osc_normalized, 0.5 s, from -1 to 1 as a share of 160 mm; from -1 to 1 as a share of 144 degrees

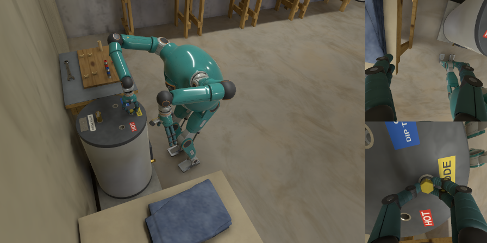R 442 -17 820, 1 0 -100, -95 31 -1, 15, tips 0 -16 144, 12 18 146, -12 15 145. L 424 428 1029, 0 0 -100, 0 -100 0, 126, tips 0 75 145, 12 -74 147, -12 -74 147. Base. Camera 813 1166 2001, -38 -57 -73, -85 52 3

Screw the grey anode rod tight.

[-0.010, -0.007, -0.003, 0.007, 0.001, -0.428, 1.00, 0.000, 0.048, -0.038, 0.000, -0.040, -0.018, 0.000, -0.038, -0.021, 0.000, 0.000, 0.000, 0.000, 0.000, 0.000, -1.00, 0.000, 0.000, 0.000, 0.000, 0.000, 0.000, 0.000, 0.000, 0.000, 0.000, 0.000, 0.000]
